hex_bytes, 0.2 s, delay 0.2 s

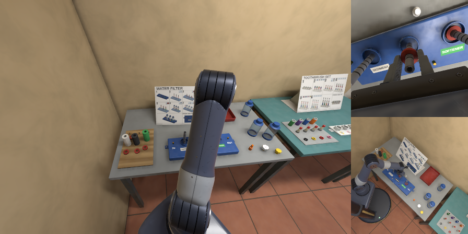R 174 629 535, 0 100 -1, 99 0 11, 34. Base. Camera 731, 0 67 74, 100 0 0

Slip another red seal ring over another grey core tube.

7FD80187F800800800FCD800800800
